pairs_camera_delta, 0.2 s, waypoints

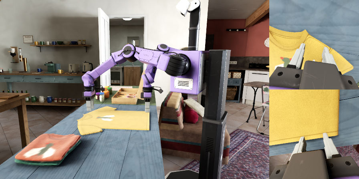R 86 135 1209, 0 98 18, 7 -18 98, 48. L -306 128 1237, 0 98 18, 7 -18 98, 49. Base. Camera 1197, 0 -98 -19

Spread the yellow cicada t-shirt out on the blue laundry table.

R: position x=-1 y=+13 z=+3 rotation rx=+0.0 ry=+0.0 rz=+0.0 | L: position x=+1 y=+12 z=+3 | base forward=+0 left=+0 turn_left=+0.0
